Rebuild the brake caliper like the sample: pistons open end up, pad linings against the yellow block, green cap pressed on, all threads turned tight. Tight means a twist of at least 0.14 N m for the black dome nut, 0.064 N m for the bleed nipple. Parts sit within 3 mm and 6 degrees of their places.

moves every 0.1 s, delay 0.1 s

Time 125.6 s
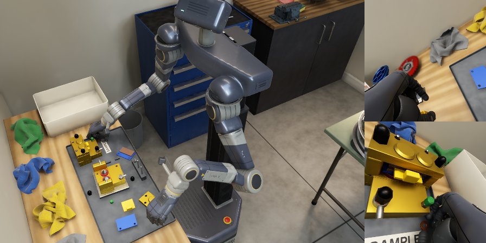C545 R390815535500600500400500508011t517529606i517566608m506543574r490540566l478539560e467766595 L475766400500600500578500562011t515472624i515434626m506457574r490460566l478461560e558758434

Ri501495500
Rt500501500i501495500
Rt500502500i501495500
Rt500503500i500495500
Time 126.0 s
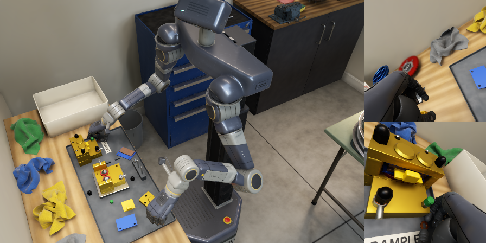C545 R390815535500600500400500508006t517531606i518560608m506543574r490540566l478539560e467766595 L475766400500600500578500562011t515472624i515434626m506457574r490460566l478461560e558758434

Rt500504500i500495500
Rt500501499i500498498
Rt501503498i501496497m500500497r500500497l501500498
hold
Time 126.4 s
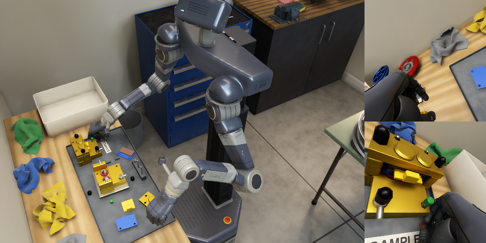C545 R390815535500600500400500508005t517531607i518559609m506543574r490540566l478539559e467766595 L475766400500600500578500562011t515472624i515434626m506457574r490460566l478461560e558758434

Rt501505498i501495498m500500497r500500497l501500497
R501496501t500504498m500500497r500500497
R501492500m500500497r500500497l500500498
R501486500i501494497m500500497r500500497l500500498e494498502
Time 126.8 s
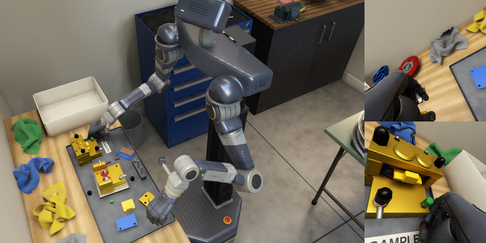C545 R390814535500600500400500508004t518532607i518559609m506543570r490540562l479539556e467766595 L475766400500600500578500562011t515472624i515434626m506457574r490460566l478461560e558758434

R501479500
R502473498m500500497r500501497l500501498
R505470494
R508470490500499499500
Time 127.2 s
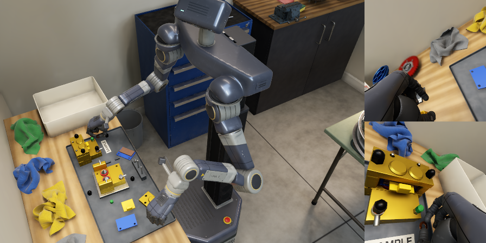C545 R391804534499600500400499508004t518532607i518559609m506544567r490541559l479540554e465765595 L475766401500600500578500562011t515472624i515434626m506457574r490460566l478461560e558758434

R511472484500498499500m500501498r499501499l500501499e484497494
R516477473500497500500e481498488
R522482463500496500500e480499481
R526488456500496500500e480500475
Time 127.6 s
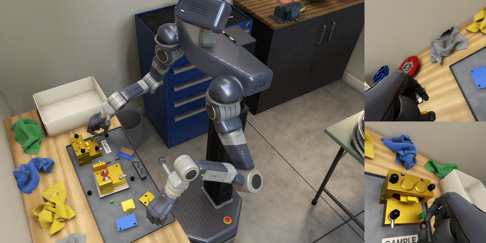C545 R397793524500600500400500504005t518532607i518559609m506544564r490542558l478541553e459765592 L475766401500600499578500562011t515472624i515434626m506457574r490460566l478461560e558758434

R529494452500495500500e480500471
R530498451500495500500e479499468
R530498451500495500500e479496465
R530499450500495500500e480494462
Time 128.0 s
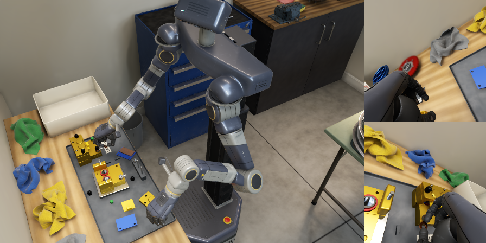C545 R409790503500600501400500497005t518532607i518559609m506545564r490542558l478541553e449764579 L475766400500600500578500562011t515472624i515434626m506457574r490460566l478461560e558758434

R530499450499494500500e482492459
R529499453499494500500e486491459
R527501456499495500500e491491460
R523505464500496500500e496492467
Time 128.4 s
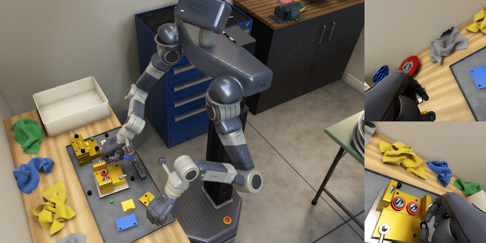C545 R421790480500600500401500489005t518532607i518559609m506545564r490542558l478541553e441761561 L475766400500600500578500562011t515472624i515434626m506457574r490460566l478461560e558758434

R518508474500497500500e500495476
R511511485499498500500
R505512493
R502507498
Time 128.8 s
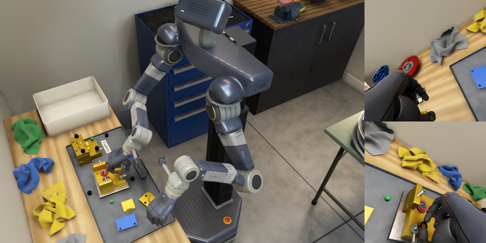C545 R428795470500600500401500486005t518532607i518559609m506545564r490542558l478541553e441759550 L475766400500600500578500562011t515472624i515434626m506457574r490460566l478461560e559758434

hold
hold
R499502501500500501500
R499505502501500502500
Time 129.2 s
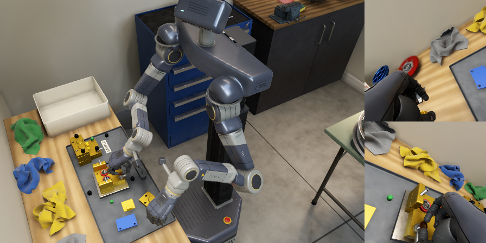C545 R428796469500600500401500485005t518532607i518559609m506545564r490542558l478541553e442759550 L475766400500600500578500562011t515472624i515434626m506457574r490460566l478461560e559758434

R500507502
R500508502500500501500
R500507502
R500506501
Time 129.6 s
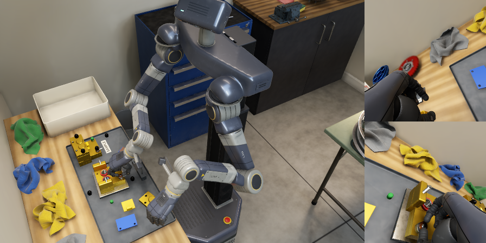C545 R428799470498600501401498485005t518532607i518559609m506545564r490542558l478541553e442760550 L475766400500600500578500562011t515472624i515434626m506457574r490460566l478461560e559758434

hold
hold
hold
hold
hold
